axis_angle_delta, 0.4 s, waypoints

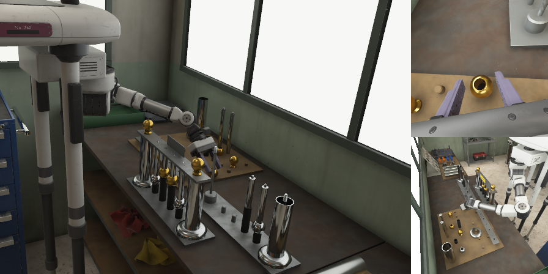R 686 -122 871, 12 -70 -70, -98 -17 0, 53. Base. Camera -270 -1229 1563, 59 72 -36, 79 -60 9

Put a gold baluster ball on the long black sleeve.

position: 0.0 0.0 -1.8; rotation: 0.42 0.05 -0.91 0.8; gripper: 1.3
base: 0.0 0.0 0.0
